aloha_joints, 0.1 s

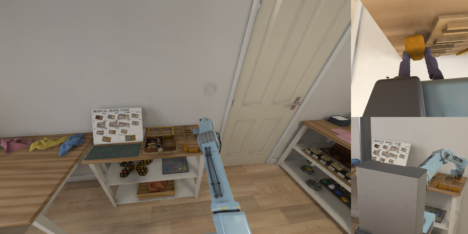R joints 3 74 -26 44 33 50 125, 843 -127 849, 47 5 -88, -15 99 -2, 27. Torso joints 524. Base. Camera 29 175 1534, 85 -8 -52, -10 -100 0
[0.049, 1.286, -0.449, 0.771, 0.583, 0.865, 2.173, 0.38, 0.524, 0.000, 0.000, 0.000]

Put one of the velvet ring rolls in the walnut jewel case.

[0.006, 1.214, -0.382, 0.846, 0.494, 0.967, 1.938, 0.25, 0.524, 0.000, 0.000, 0.000]
